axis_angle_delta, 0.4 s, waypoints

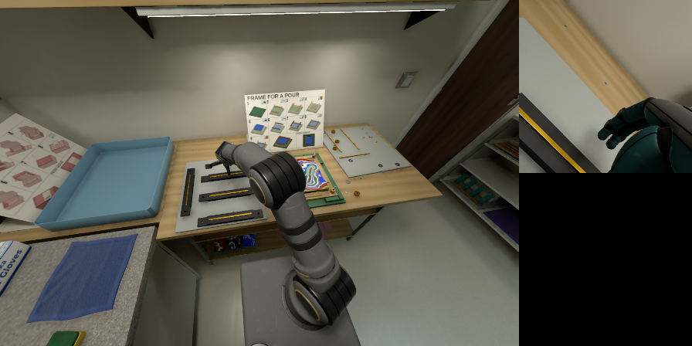R 576 206 66, -1 0 -100, 100 2 -1, 44, tips 13 11 105, 18 67 105, 3 67 105. Base. Head -9 49. Camera 17 148 653, 65 -10 -75, -15 -99 0

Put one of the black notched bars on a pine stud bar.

position: 0.1 0.9 -4.4; rotation: -0.20 -0.98 -0.07 0.5; gripper: 4.4; thumb: 0.0 0.0 0.0; index: 0.0 0.0 0.0; middle: 0.0 0.0 0.0
base: 0.0 0.0 0.0
head: 0.0 -0.1
